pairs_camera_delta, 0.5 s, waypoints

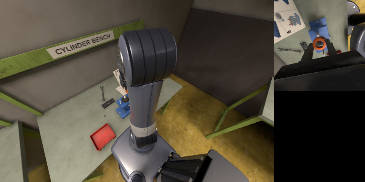R -64 -4 676, 0 62 79, 67 58 -46, 41. Base. Camera 780, 0 -62 -78

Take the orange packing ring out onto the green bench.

position x=+94 y=-6 z=+130 rotation rx=+0.1 ry=+0.3 rz=-0.2 grip=-4 | base forward=+0 left=+0 turn_left=+0.0
